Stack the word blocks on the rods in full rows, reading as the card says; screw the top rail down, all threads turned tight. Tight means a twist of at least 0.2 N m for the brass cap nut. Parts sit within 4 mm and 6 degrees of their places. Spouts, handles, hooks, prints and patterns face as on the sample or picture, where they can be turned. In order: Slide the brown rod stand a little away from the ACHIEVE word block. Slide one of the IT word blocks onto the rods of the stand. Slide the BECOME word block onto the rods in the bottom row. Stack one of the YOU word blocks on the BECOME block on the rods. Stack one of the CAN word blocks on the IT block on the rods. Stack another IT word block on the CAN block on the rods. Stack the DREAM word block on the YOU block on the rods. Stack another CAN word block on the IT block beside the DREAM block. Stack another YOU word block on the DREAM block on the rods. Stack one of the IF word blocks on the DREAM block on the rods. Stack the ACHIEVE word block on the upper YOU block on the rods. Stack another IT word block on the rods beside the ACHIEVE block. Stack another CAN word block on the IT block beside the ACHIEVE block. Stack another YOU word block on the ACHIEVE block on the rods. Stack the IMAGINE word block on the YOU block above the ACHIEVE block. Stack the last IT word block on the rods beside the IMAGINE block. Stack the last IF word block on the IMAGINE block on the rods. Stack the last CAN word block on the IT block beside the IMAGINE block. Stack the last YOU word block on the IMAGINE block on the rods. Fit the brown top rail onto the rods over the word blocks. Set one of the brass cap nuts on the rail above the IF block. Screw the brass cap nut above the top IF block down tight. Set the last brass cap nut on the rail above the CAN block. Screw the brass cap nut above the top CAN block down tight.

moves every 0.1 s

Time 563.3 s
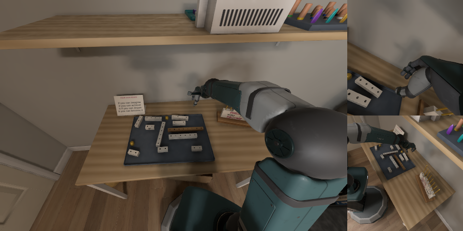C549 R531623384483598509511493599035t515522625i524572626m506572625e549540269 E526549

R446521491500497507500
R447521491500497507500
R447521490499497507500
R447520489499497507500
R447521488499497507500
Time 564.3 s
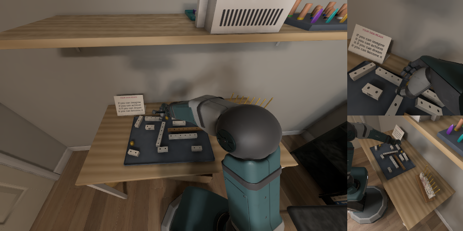C549 R480644373461592504502497600035t515522625i524572626m506572625e532547278 E526549

R456518486498498506500
R465518488498498505500
R475518491
R486516495499499502500
R494511498
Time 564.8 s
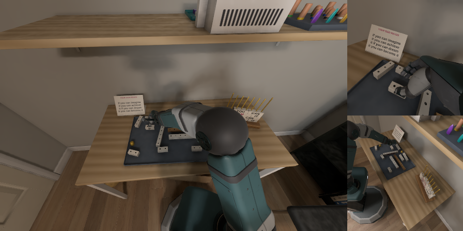C549 R462654368454589500499500600035t515522625i524572626m506572625e524552282 E526549

R498506499
hold
hold
R501500500
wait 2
R501505499
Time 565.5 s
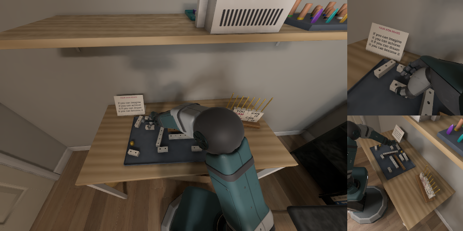C549 R461656367453588500499500600035t515522625i524572626m506572625e523553283 E526549

R502510499
R502513499
R501513500
R500512500
R500512500
